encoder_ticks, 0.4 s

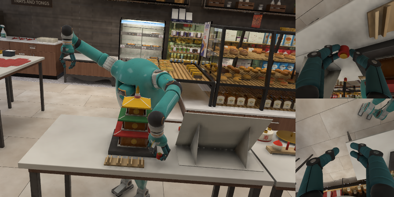R joints 141 94 -84 107 121 -109 -66, 403 -313 313, 0 0 -100, -40 91 0, 27, tips 0 -23 145, 12 22 147, -12 21 147. L joints 104 75 -103 43 -63 96 -92, 499 548 47, -34 -7 -94, 20 -98 0, 19, tips 0 18 145, 12 -19 146, -12 -18 146. Torso joints 410. Base. Camera 1371 1091 678, -76 -56 -32, -61 79 8
3655,3116,1093,3270,3421,809,1297,27,0,-23,145,12,22,147,-12,21,147,3231,2900,874,2538,1334,3146,999,19,0,18,145,12,-19,146,-12,-18,146,410,0,0,2048

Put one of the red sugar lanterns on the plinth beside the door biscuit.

3655,3116,1093,3270,3421,809,1297,27,0,-23,145,12,22,147,-12,21,147,3237,2902,874,2538,1332,3153,1000,4,0,11,143,12,-16,145,-12,-13,145,410,0,0,2048
